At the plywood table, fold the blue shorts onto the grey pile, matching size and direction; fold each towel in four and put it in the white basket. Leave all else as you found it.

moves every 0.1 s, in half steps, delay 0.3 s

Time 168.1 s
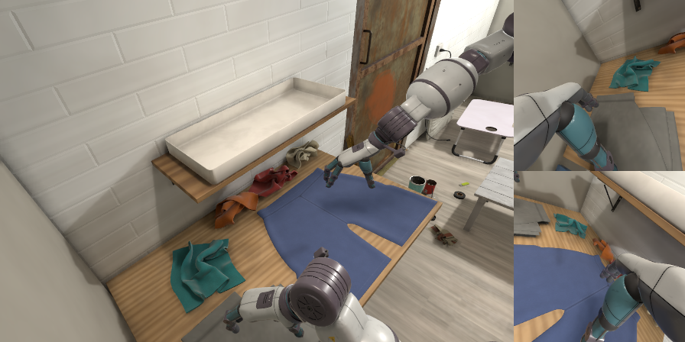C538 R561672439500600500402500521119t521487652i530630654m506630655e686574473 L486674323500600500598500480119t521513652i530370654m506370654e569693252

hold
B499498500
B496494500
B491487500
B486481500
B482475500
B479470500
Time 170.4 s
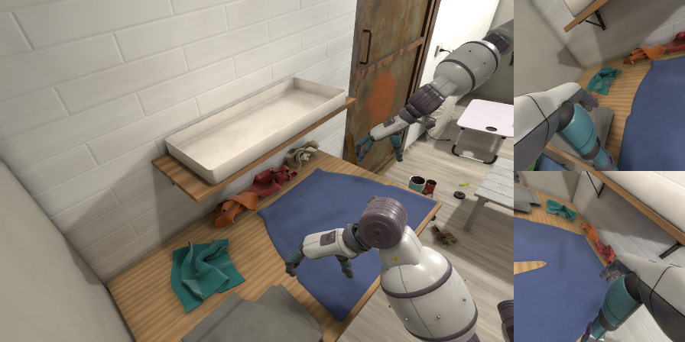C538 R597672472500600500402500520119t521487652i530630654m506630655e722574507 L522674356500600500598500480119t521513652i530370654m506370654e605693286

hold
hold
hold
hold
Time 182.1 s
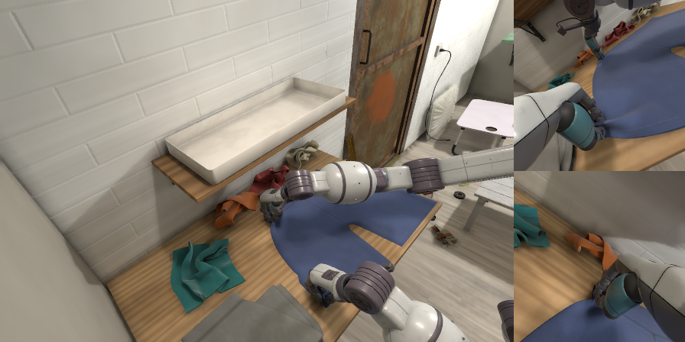C538 R491710438499600500431499573000t522558648i530569652m506568651e623673440 L528710357500600500569500427000t522450650i530429653m506430652e620706272

Rt504518492i499482493m500497499 Li498518493m500507497
Rm500496500 Lt503475489i498519493
Lt503474489m500508497
Rt504519491i499481492m501497499 L498510500i500520492
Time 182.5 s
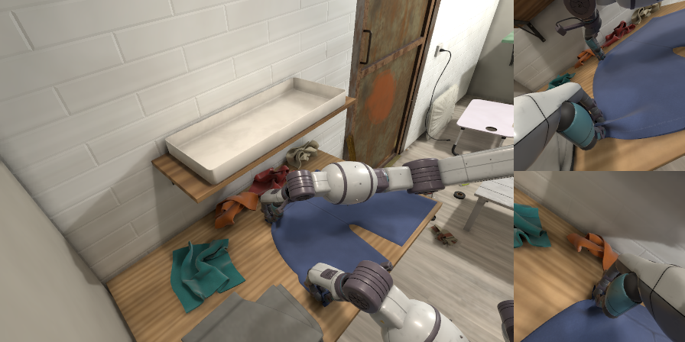C538 R492710437499600500431499573000t521558648i530569653m506566650e623674440 L527710358500600501569501427000t522450651i531429653m507430653e620706272

Rm501497498 L498510500m501508497
Lt504473488i500521491m501509496
hold
Lm500509496
hold
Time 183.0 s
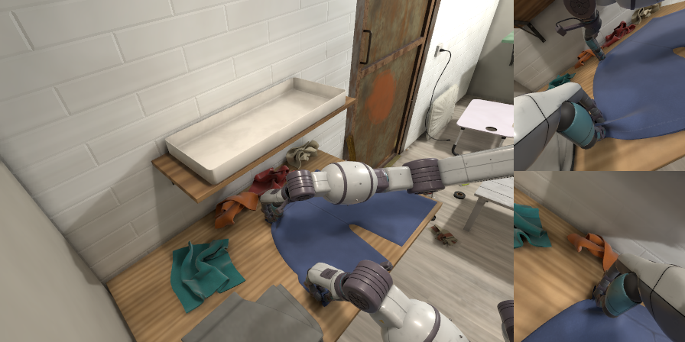C538 R492709437499600500431499572000t521558649i528569653m506565651e623674440 L527710358500600501569501427000t522450651i530429654m506431653e620706272

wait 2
Rt504518492i501481493m500497499
R497510506498502496500t503509497i501488496m500501501
R495512508t501494502i501498499m500506502
R493512507t501482504i501508501m499512503
R495512508t501487504i501505502m499507503
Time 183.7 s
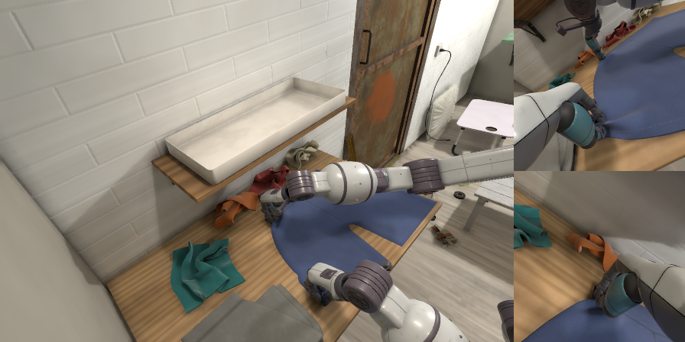C538 R492709437499600500431499573000t521558649i529569653m506565651e623674440 L527710358500600501569501427000t523450651i532430654m506432653e620706272

R493510507500500498500t501485503i501510502m499509502
R493512507t500490502i501509502m500507502
R493512507t500487501i500514502m500512502
R495512506t500491501i500511502m500508502
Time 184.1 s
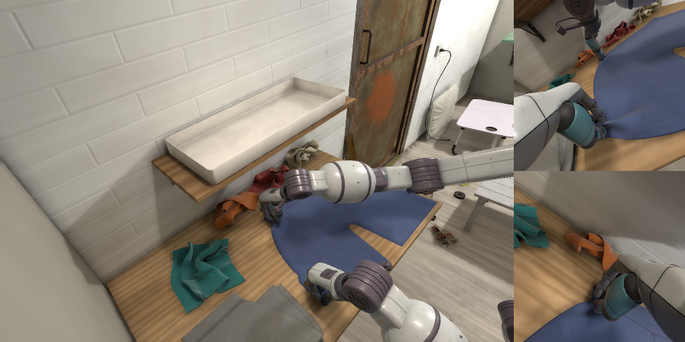C538 R491709438500600499432501573005t521545653i530570653m506571653e622672439 L527710358500600501569501427000t523450651i532430654m506432653e620706272

R495512508t500488501i500513502m500511502
R495514508i500510502
R493514507t501490500i500513501m500511501
R493514507i500511501m500508501
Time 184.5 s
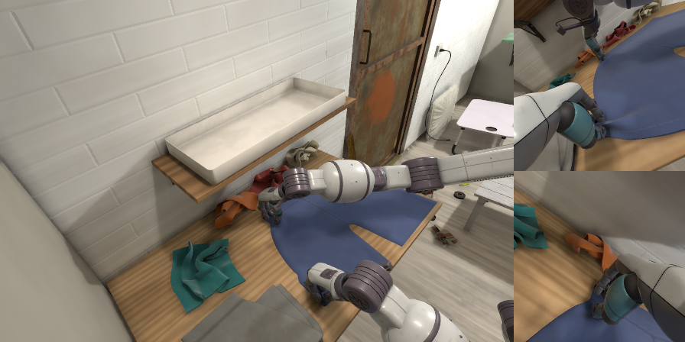C538 R490709439501600499432501573022t521536653i530578654m506578654e621671438 L527710358500600501569501427000t523450651i532430654m506432653e620706272

R493514507t500490500i500514501m500511501
R493514509i500511501
R493514509t500492499i500513500m500511501
R495514510i501512500m500509501
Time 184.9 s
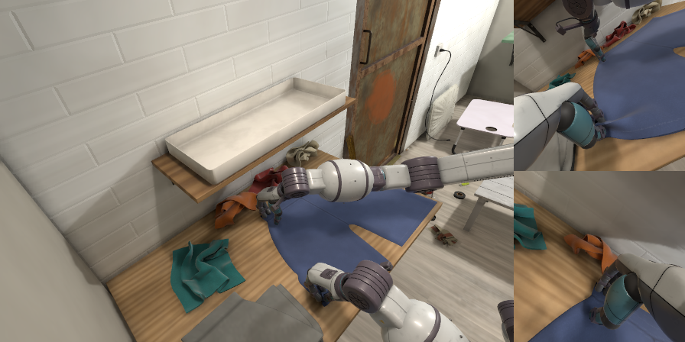C538 R489709440501600500432501573039t522527653i530586654m506587654e621671438 L527710358500600501569501427000t523450651i532429654m506432653e620706272

R495514510t500494499i501513499m500511500
R495514510t500498500i501511499m500511500
Rt500501501i500510500
Rt500506501i499498501m500499501
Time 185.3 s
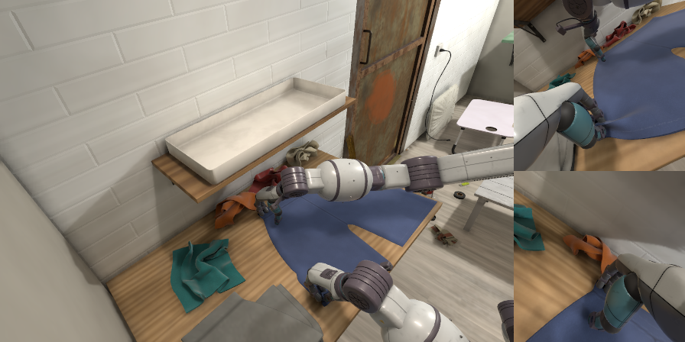C538 R488709441500600500432500573056t522519652i530597654m506595654e620670438 L527710358500600501569501427000t523450651i532430654m506432653e620706272

R498512504502500500500t500514499i499489500m500493500
R498512504504500502500t501523496i499481498m500489499
R500510500504500502500t502525495i500481498m500490499
Rt501516497i500488499m500493500
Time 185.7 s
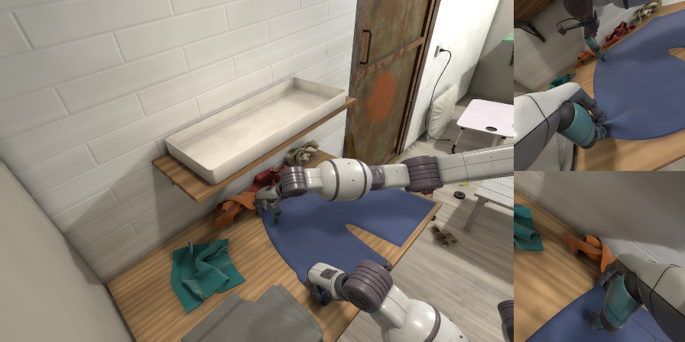C538 R488709442500600500432500573059t522521653i530602654m506599654e620669438 L527710358500600501569501427000t523450651i532429654m506432653e620706272

Rt500505499i500496500m500495500
R498508502500500500500t499498501i500500501m500497501
Rt499494502i500502501m500497501
Rt499494502i500503501m500499501
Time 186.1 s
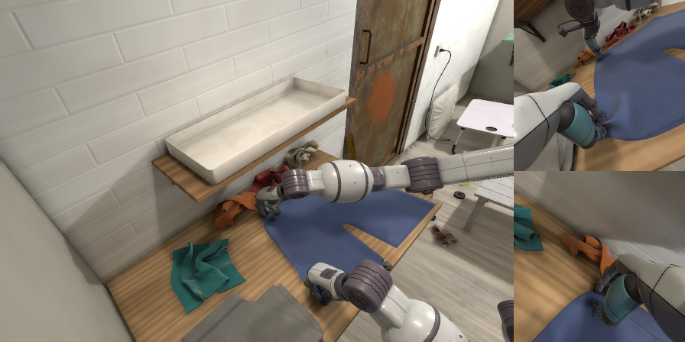C538 R488710442498600503432497573022t523542650i530583653m506588653e621671438 L527710358500600501569501427000t523450651i532430654m506432653e620706272

R500508502m500498501
Rt500495502i500502501
Rm500499500
hold
Rm500499500
hold
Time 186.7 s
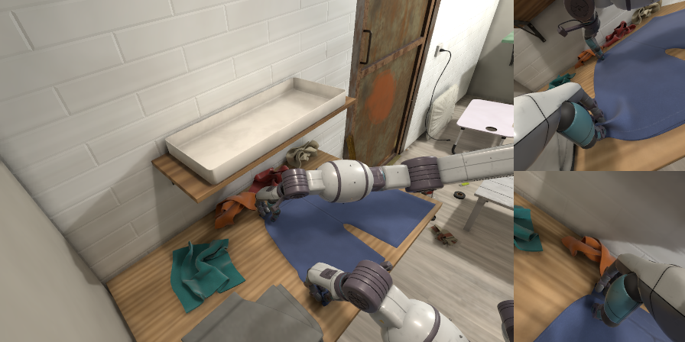C538 R488709442498600503432497573027t522537652i530584654m506585654e621671439 L527710358500600501569501427000t523450651i532430654m506432653e620706272

hold
R500506500
R500500498t499495501m500501500
R505496494t499491501i500504500m500504500
R507494491t500495500i500501500m500502500
R509496489t500494500i500504500m500504500
R507500489t500493500i500506500m500506500
R505506492t500490500i500509500m500509500
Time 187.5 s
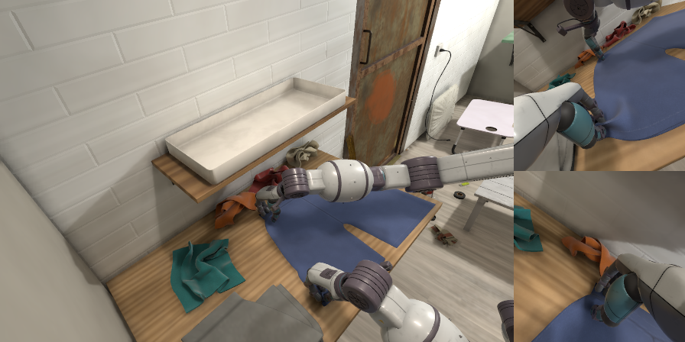C538 R488709442498600503432497573032t521533653i530586654m506585654e621671439 L527710358500600501569501427000t523450651i532430654m506432653e620706272

R500510498t500490500i500509500m500509500
R498508500
hold
hold
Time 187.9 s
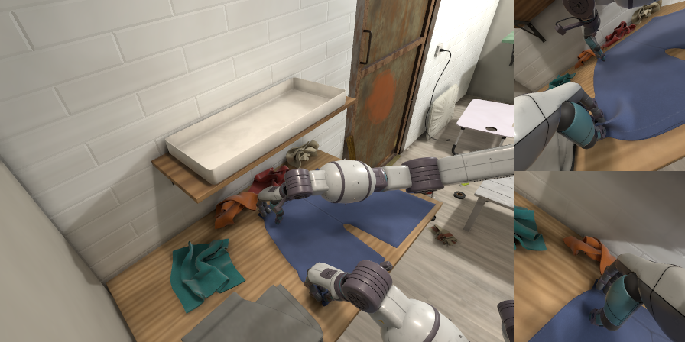C538 R490708440498600503432497573048t521524653i530592654m506592654e622672439 L527710358500600501569501427000t523450651i532430654m506432653e620706272

hold
hold
hold
R498504500t501498501
R498506500
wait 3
R498508500
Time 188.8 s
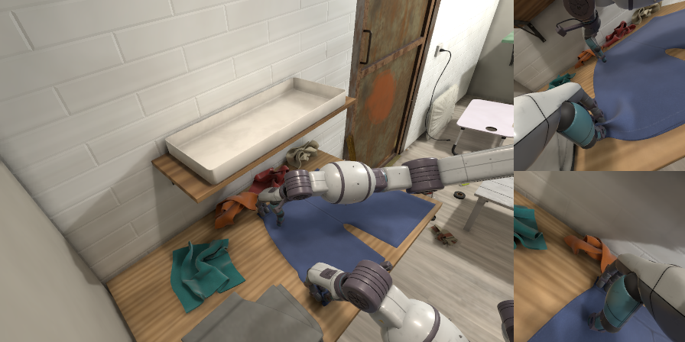C538 R490709440498600503432497573060t521518654i530598654m506598654e622672439 L527710358500600501569501427000t523450651i532430654m506432653e620706272

R498510500
hold
hold
Rt501499499
R498512500
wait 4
